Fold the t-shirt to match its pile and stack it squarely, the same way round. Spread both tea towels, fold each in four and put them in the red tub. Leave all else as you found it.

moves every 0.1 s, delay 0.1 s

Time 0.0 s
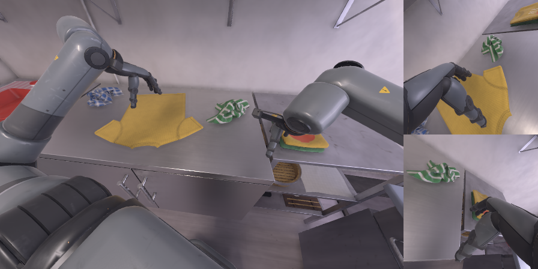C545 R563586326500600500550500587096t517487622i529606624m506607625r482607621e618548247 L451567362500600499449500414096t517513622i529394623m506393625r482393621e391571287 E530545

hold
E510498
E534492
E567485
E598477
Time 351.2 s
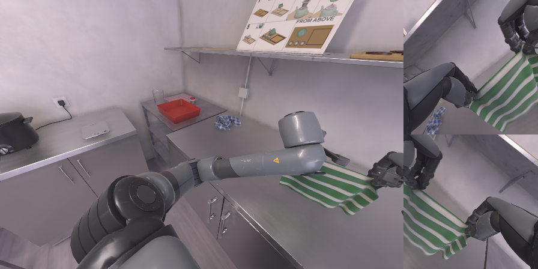C534 R622578309520594528554466577000t516538624i524552625m506552625r487548621e615581196 L592578336527594522426534442000t518463623i524448625m506447625r487452621e493599331 E549534

hold
hold
Lt504465483
hold
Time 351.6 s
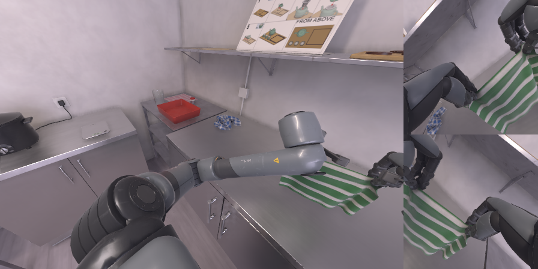C534 R622578309520594528554466577000t516538624i524552625m506552625r487548621e615581196 L592578336527594522426534442000t518463623i524448625m506447625r487452621e493599331 E549534

hold
hold
Lm500513493
hold
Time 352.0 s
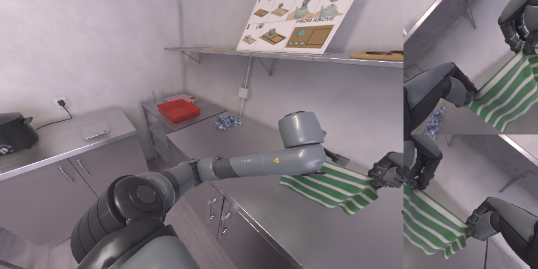C534 R622578309520594528554466577000t516538624i524552625m506552625r487548621e615581196 L592578335527594522426534442000t518463624i524448626m506447626r487452621e493599331 E549534

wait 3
E498500
E482504
E454510
E420518
E391525
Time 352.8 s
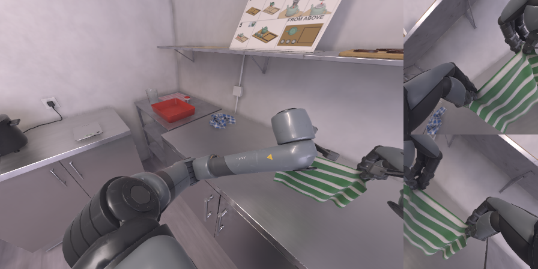C535 R616578317518594529548466581000t516538624i524552625m506552625r487548621e617581204 L584578342525594523430534437000t518463624i524448626m506447626r487452621e486599331 E545535

R500500499 E375530
E374530
E389526
E419519
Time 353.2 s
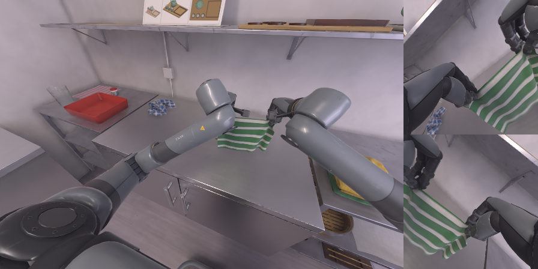C542 R560575361501594534504466594000t516538624i524552625m506552625r487548621e615578262 L520575367511594533469534411000t518463624i524448626m506447626r487452621e440597311 E516542

hold
hold
hold
hold
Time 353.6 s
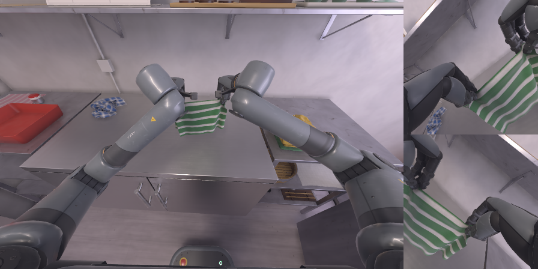C546 R522574372492594533478466591000t516538624i524552625m506552625r487548621e602577292 L482574367502594534494534406000t518463624i524448626m506447626r487452621e420595291 E501546

hold
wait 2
B500500501
B500500505
B500500512
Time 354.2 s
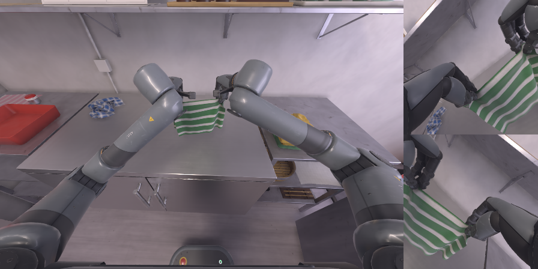C546 R521574372492594533478466591000t516538624i524552625m506552625r487548621e601577292 L481574367502594534495534406000t518463624i524448626m506447626r487452621e419595291 E500546

B500500520
R498500500 L498500500 B500500527
B500500534
B500500540
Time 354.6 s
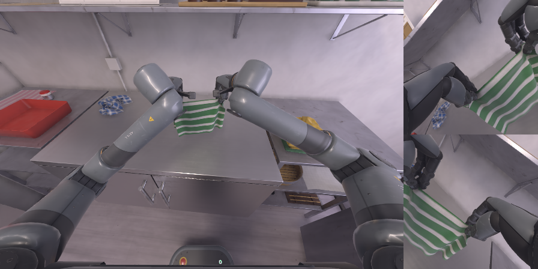C546 R520574372492594533477466591000t516538624i524552625m506552625r487548621e602577291 L481574367501594534495534406000t518463624i524448626m506447626r487452621e420595292 E500546

L499500499 B500500545
B500500551
R499499500 B500500557
B500500562
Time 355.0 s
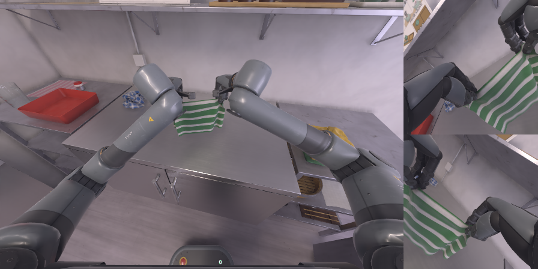C546 R520574372492594533478466591000t516538624i524552625m506552625r487548621e602577290 L481574367501594534495534406000t517463624i524448626m506447626r487452621e420595292 E500546

L498500500 B500500566
B500500571
L499499499 B500500575
B500500577
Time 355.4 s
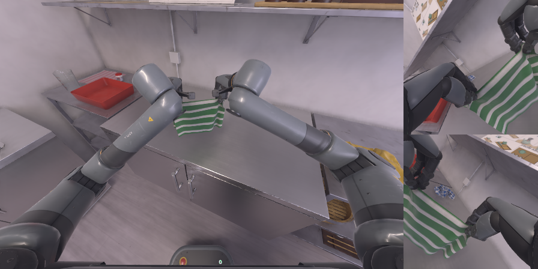C546 R520574372492594533478466591000t516538624i524552625m506552625r487548621e603577290 L480574367501594534495534406000t517463624i524448626m506447626r487452621e421595293 E500546

B500500580
R499500499 B500500582
B500500584
B500500585
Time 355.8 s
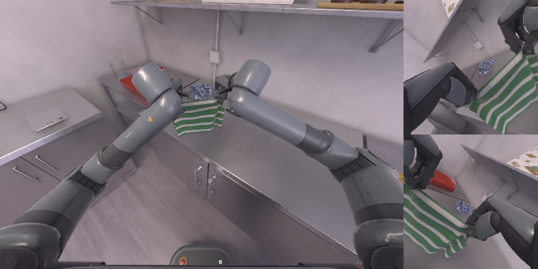C546 R520574372492594533478466591000t516539624i524552625m506552625r487548621e603577289 L480574367502594534495534406000t517463624i524448626m506447626r487452621e421595293 E500546

B500500585
B500500585
B500500585
B500500582
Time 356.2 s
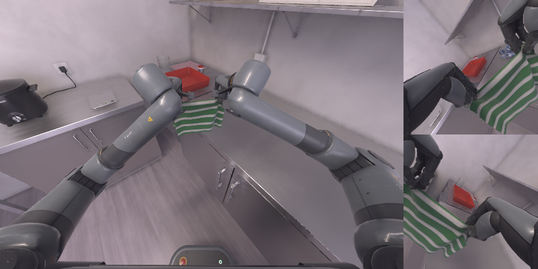C546 R520574372492594533478466591000t516539624i524552625m506552625r487548621e603577289 L480574367502594534495534406000t517463624i524448625m506447626r487452621e421595293 E500546

B500500580
B500500577
B500500574
B500500571
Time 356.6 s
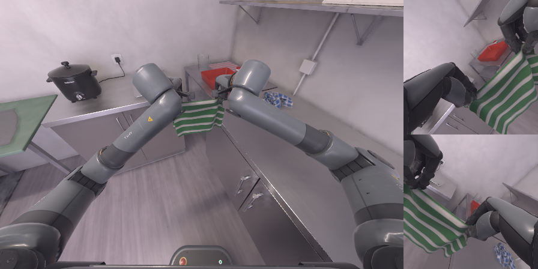C546 R520574372492594533478466591000t515539624i524551625m506552625r487548621e603577290 L480574367502594534495534406000t517463624i524448625m506447626r487452621e421595293 E500546

R501499500 B500500566
B500500561
B500500556
R502500499 B500500550
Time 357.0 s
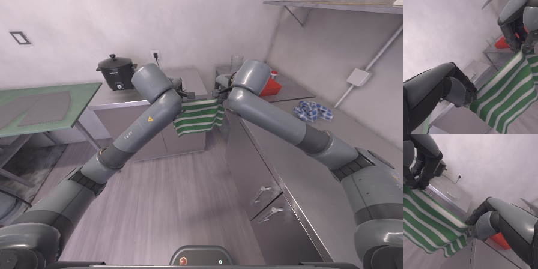C546 R520574372492594533478466591000t515539624i524551625m506552625r487548621e602577291 L480574367502594534495534406000t516463624i524448625m506447626r487452621e421595292 E500546

L501500500 B500500544
L501500500500500500500 B500500537
B500500531
B500500525
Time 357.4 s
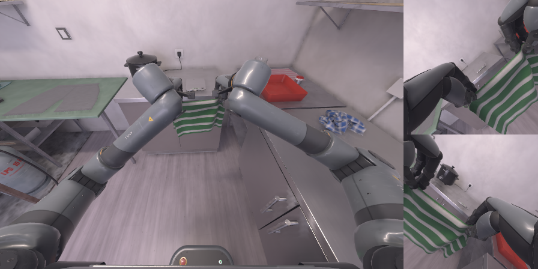C546 R520574372492594533478466591000t515539624i524551625m506552625r487548621e601577293 L481574367502594534495534406000t516463624i524448625m506447626r487452621e419595290 E500546

B500500518
R502499499 L502499500 B500500511
hold
R502500500 L501500499 B504500500
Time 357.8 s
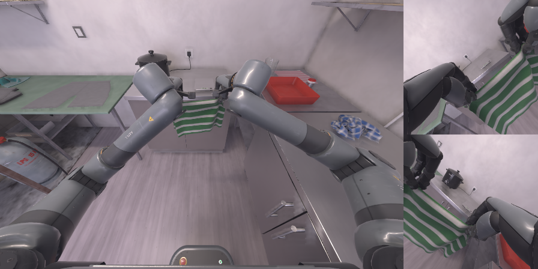C546 R521574372492594533478466591000t515539624i524551625m506552625r487548621e601577292 L481574367502594534495534406000t516463624i524448625m506447626r487452621e420595291 E500546

L500500499 B510500499
B518500500
B526500500
B533500500
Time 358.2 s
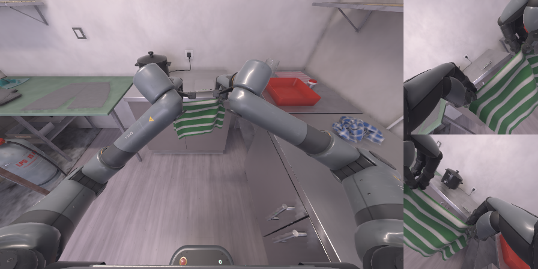C546 R521574372492594534478465591000t515539624i524551625m506552625r487548621e601577293 L481573367502594535495535406000t516463624i524448625m506447626r487452621e419595292 E500546

B539500500
B545500500
B550500500
B555500500
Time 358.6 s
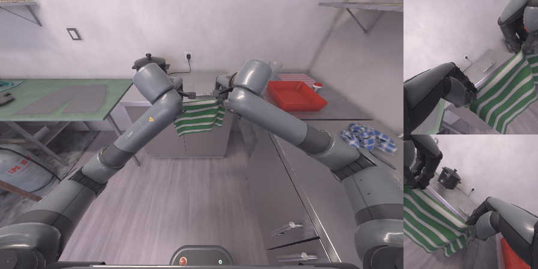C546 R521574372492594533478466591000t515539624i524551625m506552625r487548621e601577290 L481574367502594535495535406000t516463624i524448625m506447626r487452621e419595288 E500546

B559500500
B563500500
B566500500
B568500500
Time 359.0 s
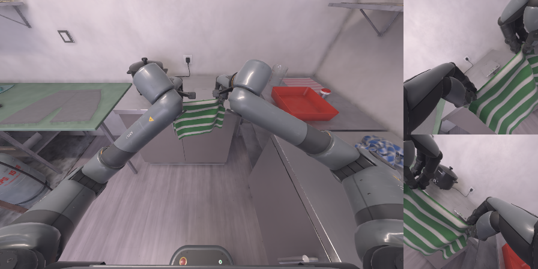C546 R521574372492594533478466591000t515539624i524551625m506552625r487548621e601577289 L481574367502594534495535406000t516463624i524448625m506447626r487452621e419595287 E500546

B568500500
B568500501
B567500501
B567500500
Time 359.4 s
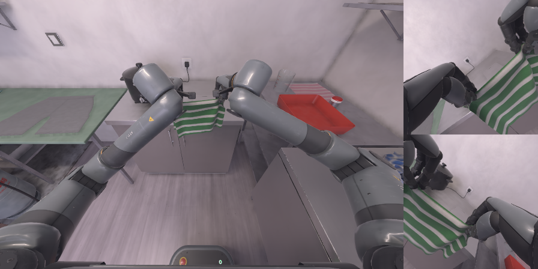C546 R521574372492594533478466591000t515539624i524551625m506552625r487548621e601577292 L481574367502594534495534406000t516463624i524448625m506447626r487452621e419595290 E500546

B564500500
B560500500
B557500500
B552500500
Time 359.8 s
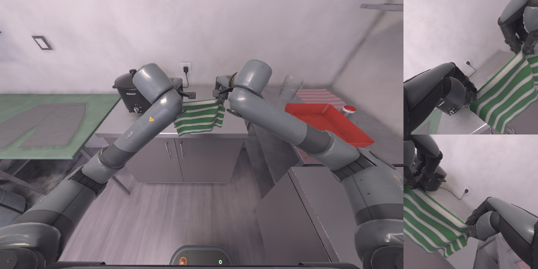C546 R521574372492594533478466591000t515539624i524551625m506552625r487548621e601577292 L481574367502594534495534406000t516463624i524448625m506447626r487452621e419595290 E500546

B547500500
B540500500
B535500500
B529500500
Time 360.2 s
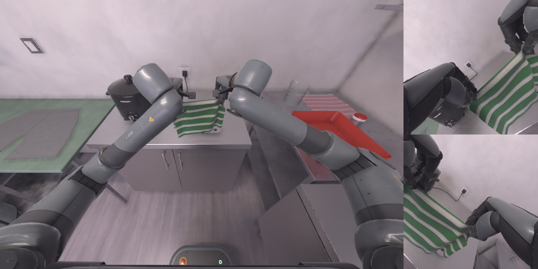C546 R521574372492594533478466591000t515539624i524551625m506552625r487548621e601577290 L481574367502594534495534406000t516463624i524448625m506447626r487452621e419595288 E500546

B522500500
B513500500
B505500500
hold
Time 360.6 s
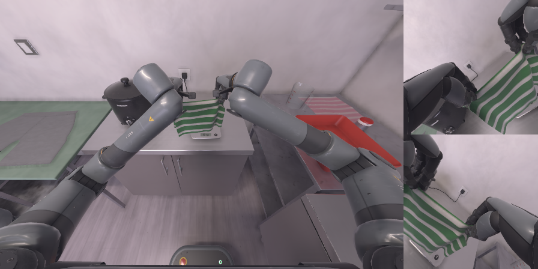C546 R521574372492594533478466591000t515539624i524551625m506552625r487548621e601577291 L481574367502594534495534406000t516463624i524448625m506447626r487452621e419595289 E500546

hold
hold
hold
hold
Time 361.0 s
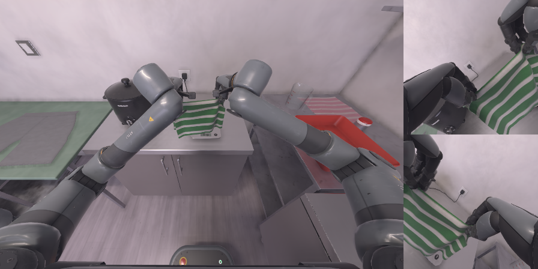C546 R521574372492594533478466591000t515539624i524551625m506552625r487548621e601577293 L481574367502594534495535406000t516463624i524448625m506447626r487452621e419595291 E500546

hold
hold
R500499499 L500499499
hold
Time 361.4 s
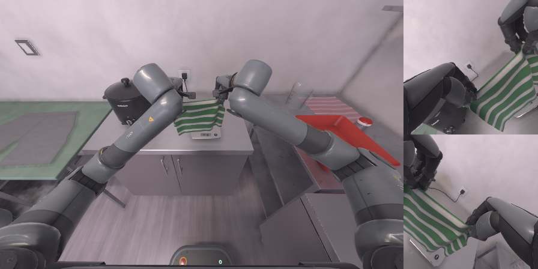C546 R521574372492594533478466591000t515539624i524551625m506552625r487548621e601577292 L481574367502594534495534406000t516463624i524448625m506447626r487452621e419595291 E500546

hold
hold
hold
hold
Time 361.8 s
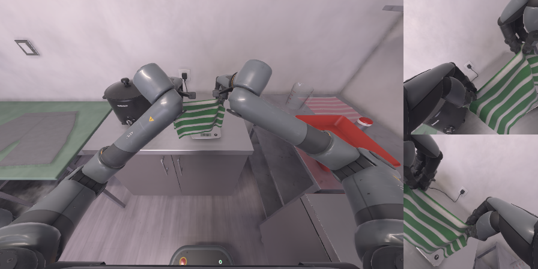C546 R521574372492594533478466591000t515539624i524551625m506552625r487548621e601577292 L481574367502594534495534406000t516463624i524448625m506447626r487452621e419595291 E500546

hold
hold
hold
hold
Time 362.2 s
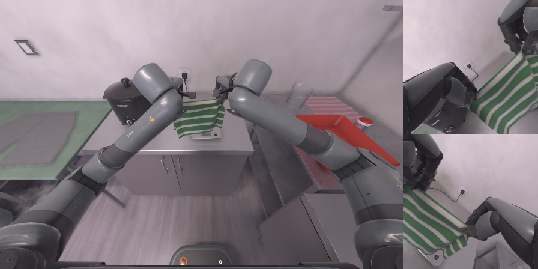C546 R520574372492594533478466591000t515539624i524551625m506552625r487548621e601577292 L481574367502594534495534406000t516463624i524448625m506447626r487452621e419595291 E500546

hold
hold
hold
hold
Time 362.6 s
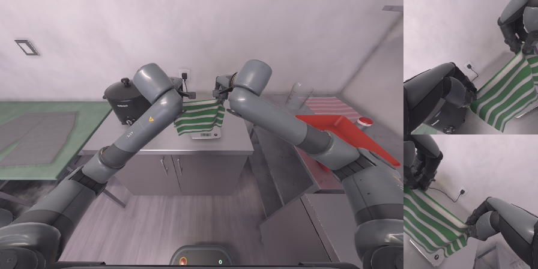C546 R520574372492594533478466591000t515539624i524551625m506552625r487548621e601577292 L481574367502594534495534406000t516463624i524448625m506447626r487452621e419595291 E500546

hold
hold
hold
hold
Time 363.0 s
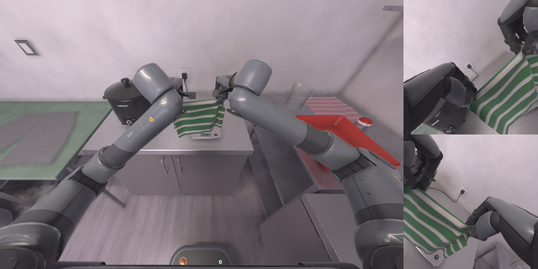C546 R520574372492594533478466591000t515539624i524551625m506552625r487548621e601577292 L481574367502594534495534406000t516463624i524448625m506447626r487452621e419595291 E500546

hold
hold
hold
hold
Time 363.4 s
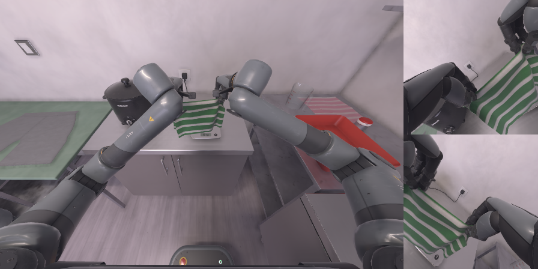C546 R520574372492594533478466591000t515539624i524551625m506552625r487548621e601577292 L481574367502594534495534406000t516463624i524448625m506447626r487452621e419595291 E500546

hold
hold
hold
hold
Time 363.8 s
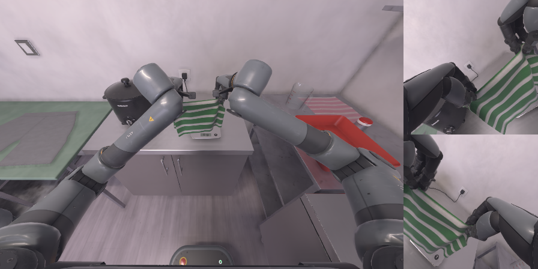C546 R520574372492594533478466591000t515539624i524551625m506552625r487548621e601577292 L481574367502594534495534406000t516463624i524448625m506447626r487452621e419595291 E500546

hold
hold
hold
hold
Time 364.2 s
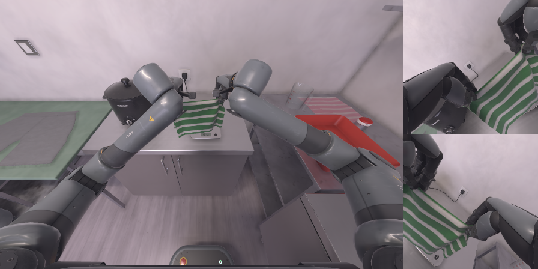C546 R520574372492594533478466591000t515539624i524551625m506552625r487548621e601577292 L481574367502594534495534406000t516463624i524448625m506447626r487452621e419595291 E500546

hold
hold
B503500500
B515500500
